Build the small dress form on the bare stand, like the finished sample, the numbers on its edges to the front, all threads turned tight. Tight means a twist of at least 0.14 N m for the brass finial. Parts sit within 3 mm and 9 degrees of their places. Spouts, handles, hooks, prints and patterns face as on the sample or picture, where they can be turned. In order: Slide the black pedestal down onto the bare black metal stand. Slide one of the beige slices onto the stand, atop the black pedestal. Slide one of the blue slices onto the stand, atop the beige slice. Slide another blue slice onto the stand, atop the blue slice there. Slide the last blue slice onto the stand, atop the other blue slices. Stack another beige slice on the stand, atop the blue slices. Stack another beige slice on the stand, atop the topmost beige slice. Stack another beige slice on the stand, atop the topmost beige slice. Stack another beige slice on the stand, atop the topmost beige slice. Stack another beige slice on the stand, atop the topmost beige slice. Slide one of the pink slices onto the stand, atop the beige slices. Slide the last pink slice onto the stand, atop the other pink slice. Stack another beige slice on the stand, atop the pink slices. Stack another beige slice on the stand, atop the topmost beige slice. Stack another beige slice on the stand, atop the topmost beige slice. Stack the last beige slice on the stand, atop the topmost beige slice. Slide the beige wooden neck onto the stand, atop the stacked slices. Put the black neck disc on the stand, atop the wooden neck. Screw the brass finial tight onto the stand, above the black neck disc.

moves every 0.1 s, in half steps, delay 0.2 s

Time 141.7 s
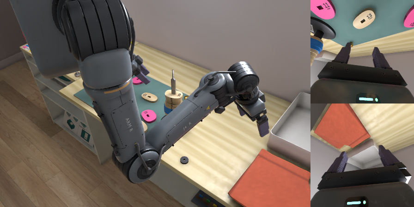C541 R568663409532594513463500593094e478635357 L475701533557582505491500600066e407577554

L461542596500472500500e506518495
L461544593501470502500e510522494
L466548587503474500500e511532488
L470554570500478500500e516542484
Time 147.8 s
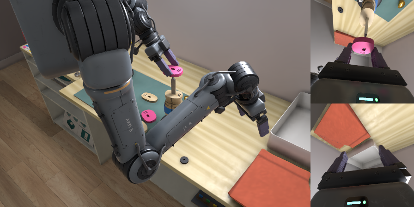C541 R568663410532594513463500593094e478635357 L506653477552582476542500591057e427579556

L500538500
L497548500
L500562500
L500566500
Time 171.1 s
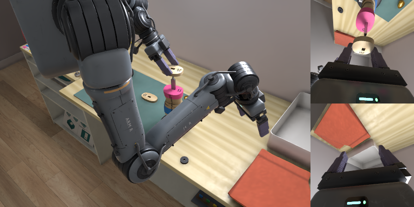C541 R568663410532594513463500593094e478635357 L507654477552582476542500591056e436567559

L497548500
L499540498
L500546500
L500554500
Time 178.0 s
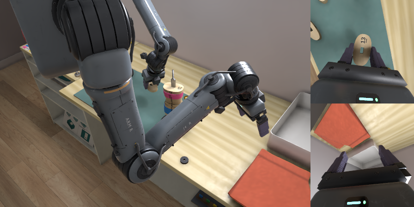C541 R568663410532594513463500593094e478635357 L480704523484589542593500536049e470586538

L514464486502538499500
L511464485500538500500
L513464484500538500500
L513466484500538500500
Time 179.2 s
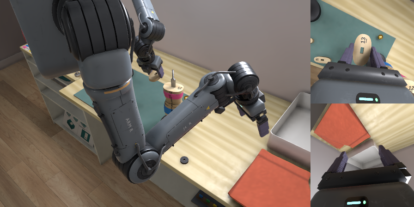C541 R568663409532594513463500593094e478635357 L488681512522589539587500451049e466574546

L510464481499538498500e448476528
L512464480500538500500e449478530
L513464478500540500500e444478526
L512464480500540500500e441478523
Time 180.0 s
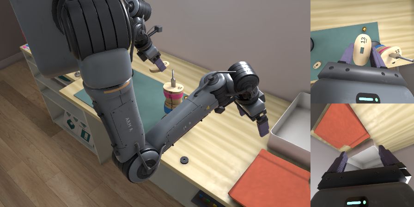C541 R568663410532594513463500593094e478634357 L493665504540589521546501411049e445566557

L510464478500540500500
L510466478500538500500
L509466479500538500500
L511468475500538500500
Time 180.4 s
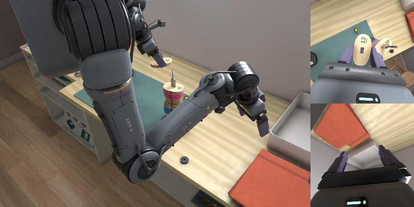C541 R568663410532594513463500593094e478635357 L496657499545589508517500402049e436561560

L512474474500536500500
L515478469500534500500
L519484463500532500500
L524494454500530500500e555490493
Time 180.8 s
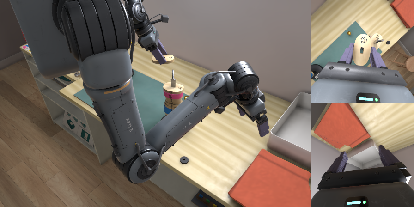C541 R568663410532594513463500593094e478635357 L498650494545589495489500401049e433558560

L529500447498528501500
L529506447498524501500
L525508452500518500500
L515504471500510500500
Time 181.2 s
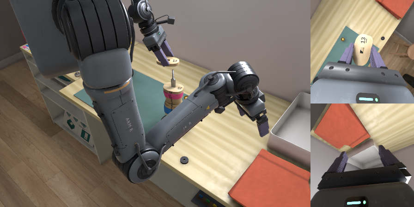C541 R568663410532594513463500593094e478634357 L503648484542589485466500406049e443556559

hold
hold
hold
L498510501
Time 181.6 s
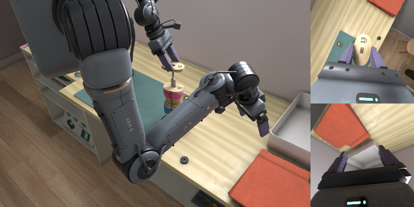C541 R568663409532594513463500593094e478634357 L507649478541589481458500409049e452557556

L500520503
L501526502
L500530500499502498500
L499542498
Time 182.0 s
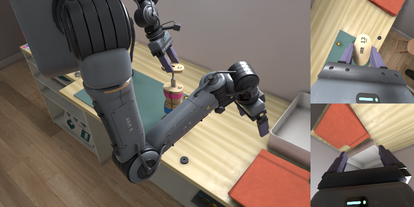C541 R568663410532594513463500593094e478635357 L507651478541589481458500409049e451558556

L499552498
L500546500
L500536503
L500538503e508518491
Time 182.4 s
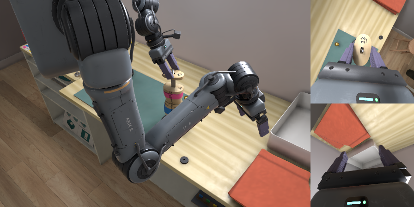C541 R568663410532594513463500593094e478635357 L507660478541589480457499410049e451564556

L500544500
L500536500
L500522500
hold
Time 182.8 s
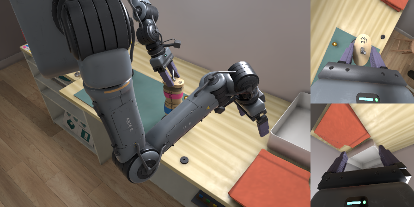C541 R568663409532594513463500593094e478635357 L507670478541589480457500410049e452569554

L500502500
hold
hold
L500500500502500499510
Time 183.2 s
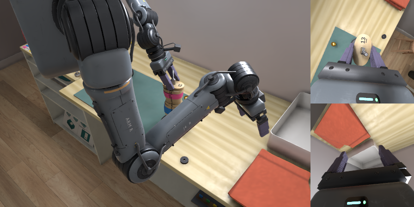C541 R568663410532594513463500593094e478634357 L507672478541589480457500410049e452571554

L500500500502500499508
hold
hold
hold
hold
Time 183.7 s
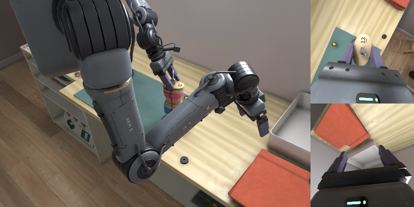C541 R568663410532594513463500593094e478635357 L507672478542589481457500410051e452571554

L490494503
L473486512
L450482524500500503500e433494520
L429484534502500506500e410492524
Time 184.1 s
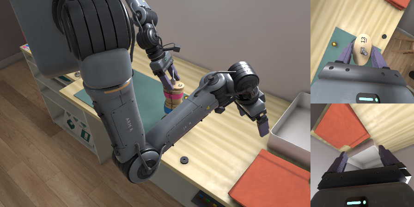C541 R568663409532594513463500593094e478635357 L506672478542589481457500410057e451570554

L416504537506500510500e425490516
L413536537509500516500e445502507
L413558537511500522500e460518499
L410566536511500525500
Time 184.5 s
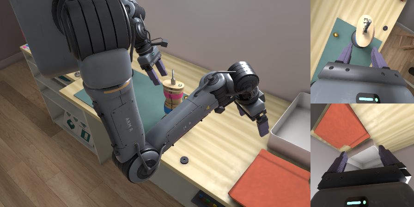C541 R568663410532594513463500593094e478635357 L492670485537591483457500410057e436568558

L410566536511500525500
L410566536512500527500e485526494
L410564536513500525497e488526495
L410564536512500524500
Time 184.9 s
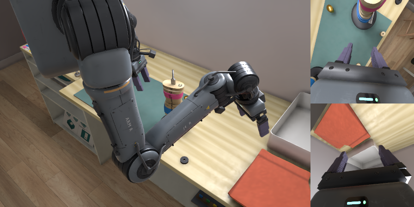C541 R568663410532594513463500593094e478634357 L472683493521597490457500410057e429572558

L412562538512502524500
L412562538512502527500e494532490
L410564536512500527500
L408562536513500525500
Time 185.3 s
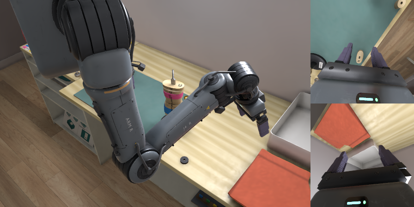C541 R568663410532594513463500593094e478635357 L452698501502600499457500410057e427577556

L416562534512502524500
L426566531510500521500
L444564524507500515500
L469554513505500509500
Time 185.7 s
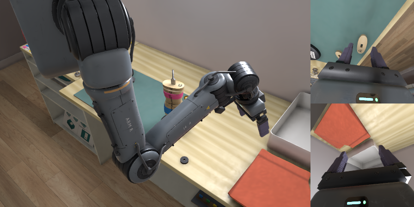C541 R568663410532594513463500593094e478634357 L433712509483598508456500410054e428586553

L488538505
L498516501
hold
hold
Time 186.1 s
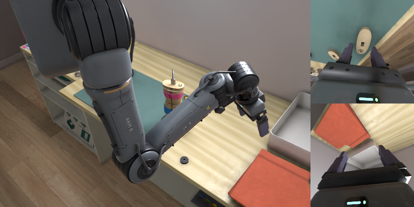C541 R568663409532594513463500593094e478634357 L425724512475596512456500410054e431594548

L502500499
hold
L500502500
L500512500
L499520498
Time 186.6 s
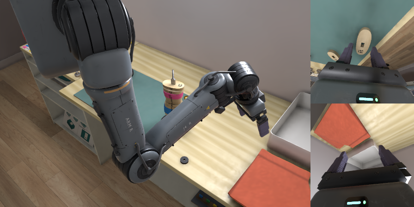C541 R568663410532594513463500593094e478635357 L425724512476596512456500410054e431594548

L499522498
L500520500
hold
hold
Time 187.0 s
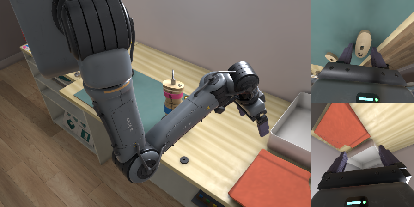C541 R568663410532594513463500593094e478635357 L424728512475596512456500410054e432597547

L498500501500502500460
L500500500500502500460
L500500500500500500460
hold
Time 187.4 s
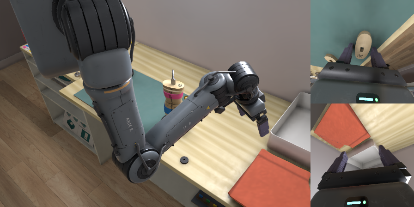C541 R568663410532594513463500593094e478634357 L424729512476596512456500410054e433598546

hold
L500500500500500500460
L500500500500500500490
L500500500500500500490
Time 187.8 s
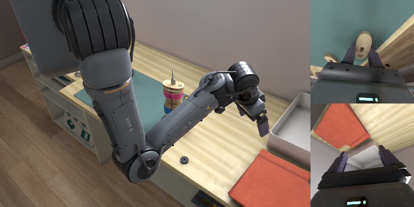C541 R568663410532594513463500593094e478635357 L424729512476596512456500410040e433598546

L500498500500500500490
L500484500
L503466500500498500500
L510450497500488500500
L518442490500476500500
L524448488500468500500
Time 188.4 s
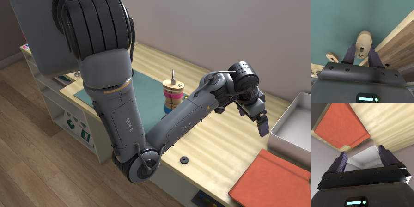C541 R568663409532594513463500593094e478635357 L425725512476596512456500410039e431595548

L525460487500464503500
L527466485500462503500
L527468485500460500500
L527468485500460500500
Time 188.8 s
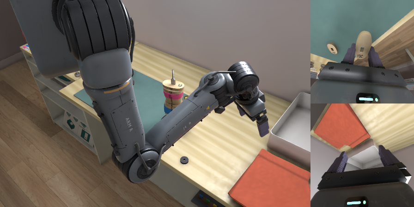C541 R568663410532594513463500593094e478635357 L429714510473596506477500403039e429589551

L527468485500462500500e504484507
L530468485500462500500
L528466487500462500500
L528466487500462500500
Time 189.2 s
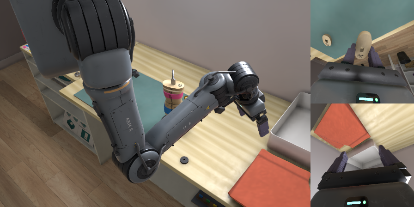C541 R568663410532594513463500593094e478635357 L435707506473596498507500400039e428586553

L530468485500462500500
L530468485500462500500
L530468485498462501500
L531468487500462500500
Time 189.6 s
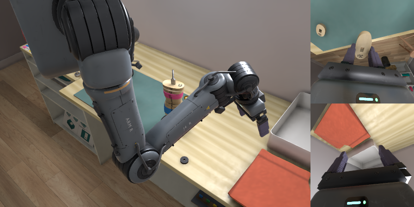C541 R568663410532594513463500593094e478635357 L442699503475596490536500407039e427582555

L531468487500462500500
L530468485500462500500
L530468485500462500500
L530468485500462500500
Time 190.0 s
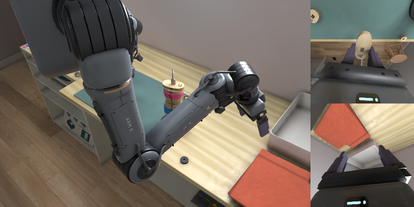C541 R568663410532594513463500593094e478635357 L448692500478596483561500421039e425579556

L528468487500462500500
L531466487500462500500
L529466488500462500500
L531468487500462500500
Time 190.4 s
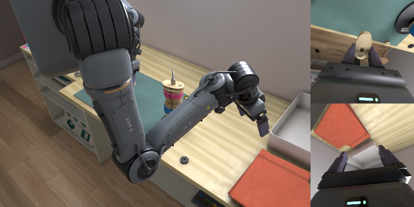C541 R568663410532594513463500593094e478635357 L454686498483596478580500439039e423576557

L531468487498462501500
L532468489500462500500
L531468487500462500500
L531468487499462498500e500486503
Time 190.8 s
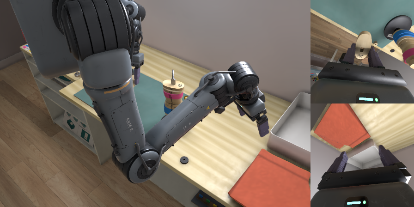C541 R568663410532594513463500593094e478635357 L461679495490596475594500465039e422574558

L532466489499462498500
L531466490500462500500
L529468488500462500500
L529468488500462500500
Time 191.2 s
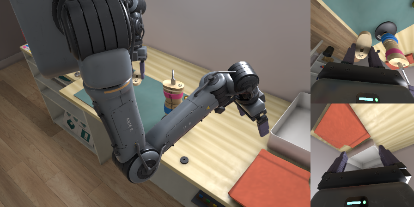C541 R568663410532594513463500593094e478635357 L469670492500596472600500497039e422571558

L531468490500462500500
L532468489500462500500
L532468489500462500500
L531466490500462500500
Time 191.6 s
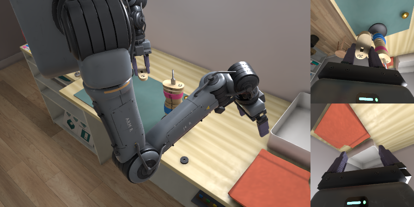C541 R568663410532594513463500593094e478635357 L475663490507596474596500526039e423570559

L531466490500462500500
L531468490500462500500
L532470489500464500500
L534474487500464500500e543498498
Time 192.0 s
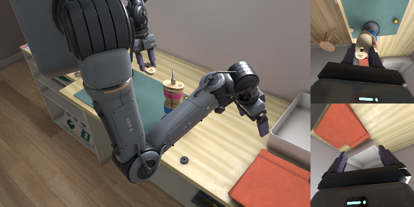C541 R568663410532594513463500593094e478635357 L482656487515596477585500553039e426570559

L538476486500464500500
L542482485500466500500
L545490483500470500500
L556498479500470500500
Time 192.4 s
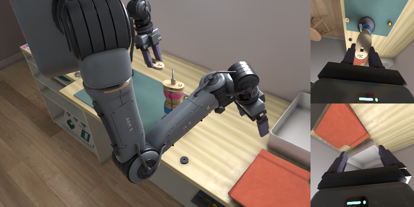C541 R568663410532594513463500593094e478634357 L490650485521596482567500574039e435570558

L562506477500472500500
L553508479500478500500
L540506485500484500500e548500483
L522504492e528492492
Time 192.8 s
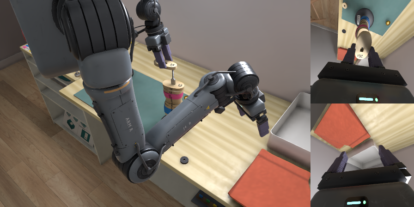C541 R568663410532594513463500593094e478634357 L502649480524596487548500587039e450574553

hold
hold
hold
L498510501
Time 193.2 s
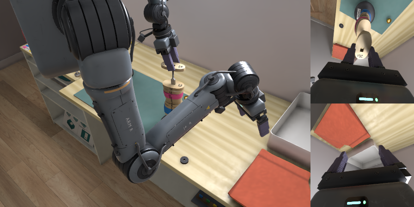C541 R568663410532594513463500593094e478634357 L507650478525596488542500591039e457574551

L498520501
L497530500
L498538501
L500548500
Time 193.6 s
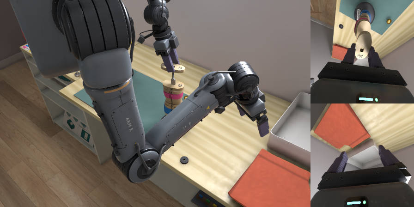C541 R568663410532594513463500593094e478634357 L507652478525596488542500591039e456575551

L500554500
L499548498
L500538500
L498530501
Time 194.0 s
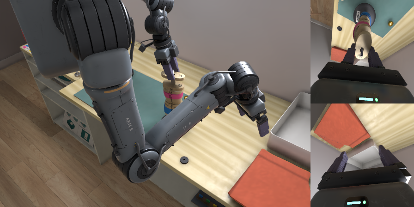C541 R568663410532594513463500593094e478634357 L507662478525596488542500591039e454580550

L500522500
L498512501
hold
hold
